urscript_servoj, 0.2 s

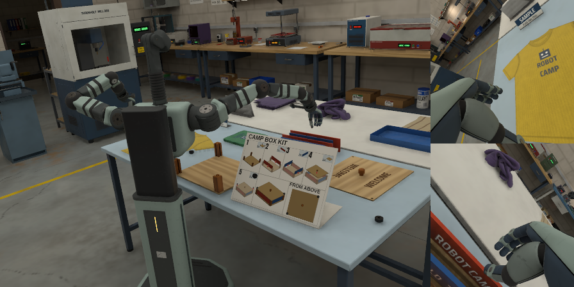R joints 115 38 -35 44 -29 -24 9, 569 -633 937, 0 1 -100, 89 -46 0, 24, tips 12 21 105, 18 58 105, 3 58 105, -10 58 102. L joints 166 76 44 123 81 -2 -44, 423 364 1061, -1 0 -100, -100 -5 1, 81, tips 13 10 103, 18 -89 104, 3 -89 105, -11 -90 102. Torso joints 706. Base. Camera -1484 -764 1613, 89 30 -34, 29 -95 -10
servoj([2.0016, 0.6561, -0.6032, 0.7719, -0.5002, -0.4214, 0.1515]) # right
rq_move(179) # right
set_thumb([0.012, 0.021, 0.105]) # right
set_index([0.018, 0.058, 0.105]) # right
set_middle([0.003, 0.058, 0.105]) # right
set_ring([-0.010, 0.058, 0.102]) # right
servoj([2.9000, 1.3307, 0.7713, 2.1446, 1.4076, -0.0386, -0.7764]) # left
rq_move(0) # left
set_thumb([0.013, 0.010, 0.103]) # left
set_index([0.018, -0.089, 0.104]) # left
set_middle([0.003, -0.089, 0.105]) # left
set_ring([-0.011, -0.090, 0.102]) # left
set_torso([0.706])
set_base([0.000, 0.000, 0.0000])

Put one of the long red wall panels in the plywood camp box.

servoj([1.9542, 0.6703, -0.5725, 0.7383, -0.4927, -0.4104, 0.1532]) # right
rq_move(177) # right
set_middle([0.003, 0.058, 0.106]) # right
set_ring([-0.010, 0.059, 0.102]) # right
set_base([0.000, 0.000, -0.0001])
